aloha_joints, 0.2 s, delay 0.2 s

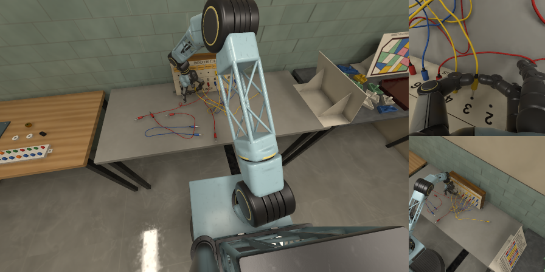R joints -9 45 12 86 -34 55 -61, 809 138 81, 9 -30 -95, -15 94 -31, 7, tips 0 -18 157, 30 94 176, 0 12 159, -30 94 177. Torso joints 495. Base. Camera 8 194 781, 52 -8 -85, -14 -99 0
[-0.154, 0.784, 0.215, 1.507, -0.585, 0.957, -1.057, 0.05, 0.000, -0.018, 0.157, 0.030, 0.094, 0.176, 0.000, 0.012, 0.159, -0.030, 0.094, 0.177, 0.495, 0.000, 0.000, 0.000]

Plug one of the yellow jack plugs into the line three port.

[-0.147, 0.798, 0.219, 1.480, -0.579, 0.963, -1.072, 0.00, 0.000, -0.007, 0.151, 0.030, 0.095, 0.176, 0.000, -0.006, 0.149, -0.030, 0.094, 0.177, 0.495, 0.000, 0.000, 0.000]
